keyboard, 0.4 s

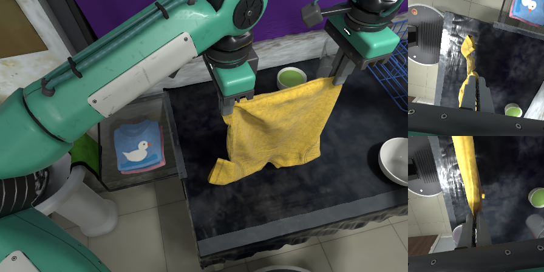R 233 395 370, 1 100 -1, -29 1 96, 4. L 18 394 307, 0 100 -1, -29 1 96, 3. Base. Camera 1536, -5 85 53, 100 6 0

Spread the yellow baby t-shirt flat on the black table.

R> d9 r29 s12 e2 x1 L> d6 r30 s6 i1 e2 x3
